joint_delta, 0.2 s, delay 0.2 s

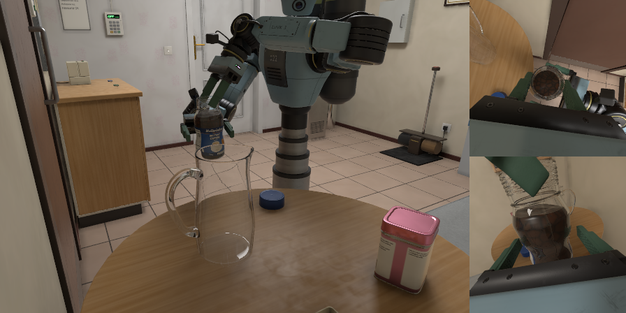R joints 40 -8 -47 74 -101 36 -51, 479 245 157, 19 97 -11, 98 -20 0, 110. L joints 103 58 -92 124 69 -80 -113, 478 239 250, 57 0 -82, 0 -100 0, 59. Torso joints 204. Camera 810 1027 402, -43 -83 -34, -89 46 -1

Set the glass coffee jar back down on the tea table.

R487534501550493509525500 L489526498484493517470488
